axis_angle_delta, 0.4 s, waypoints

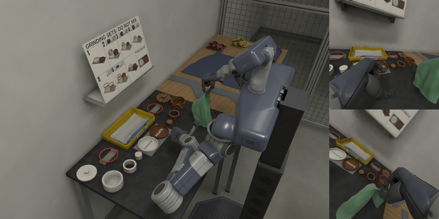R 337 -264 265, 12 1 -99, 99 -1 12, 0, tips 15 34 124, 17 49 124, 7 45 62, -10 43 56, -22 42 51. L 346 -6 147, 5 -77 -64, -100 0 -9, 40, tips 15 -9 124, 14 -84 126, 6 -44 75, -10 -40 66, -21 -39 60. Base. Camera -92 982 1170, 38 -68 -63, -87 -49 1

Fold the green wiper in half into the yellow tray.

right position: 0.0 0.0 0.0; rotation: 0.94 -0.30 0.18 0.5; thumb: 0.1 1.0 -0.3; index: 0.1 -0.7 -0.2; middle: 0.0 -0.1 0.2; ring: -0.1 0.0 0.0; little: 0.1 -0.1 0.1
left position: 0.0 0.0 0.0; rotation: 0.97 -0.09 0.25 0.9; gripper: 3.9; thumb: 0.0 0.0 0.0; index: 0.0 0.0 0.0; middle: 0.0 0.1 0.0; ring: 0.0 0.1 0.0; little: 0.0 0.0 0.0
